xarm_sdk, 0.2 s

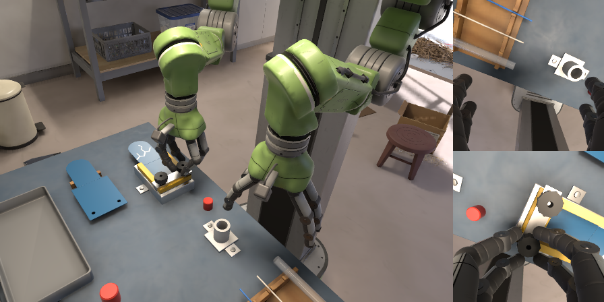R 337 -52 889, 1 0 -100, 30 -95 0, 12, tips 19 -14 147, 18 13 146, -18 13 146, -18 -13 146. L 360 198 943, 0 0 -100, 23 -97 0, 126, tips 18 74 147, 18 -74 147, -18 -74 147, -18 74 147. Base. Camera 705 375 1377, -60 -50 -62, -67 74 5
right.set_servo_cartesian([337.2, -51.9, 889.0, 179.7, -0.3, 17.3])
right.set_gripper_position(78)
right.move_thumb(18.5, -14.5, 146.5)
right.move_index(18.4, 13.1, 146.5)
right.move_middle(-18.4, 13.1, 146.5)
right.move_ring(-18.4, -12.5, 146.3)
left.set_servo_cartesian([359.5, 198.2, 943.1, 180.0, 0.1, 13.3])
left.set_gripper_position(850)
left.move_thumb(18.4, 74.0, 146.6)
left.move_index(18.4, -74.1, 146.5)
left.move_middle(-18.4, -74.1, 146.5)
left.move_ring(-18.4, 74.1, 146.5)
base.move(0.0, 0.0, 0.0)

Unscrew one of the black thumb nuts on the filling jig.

right.set_servo_cartesian([337.0, -51.6, 888.6, 180.2, -0.4, -13.2])
right.set_gripper_position(121)
right.move_thumb(18.7, -15.3, 146.6)
right.move_index(18.4, 18.2, 147.5)
right.move_middle(-18.4, 15.8, 146.2)
right.move_ring(-18.4, -18.0, 147.1)
left.set_servo_cartesian([359.6, 198.3, 943.1, 180.0, 0.1, 13.3])
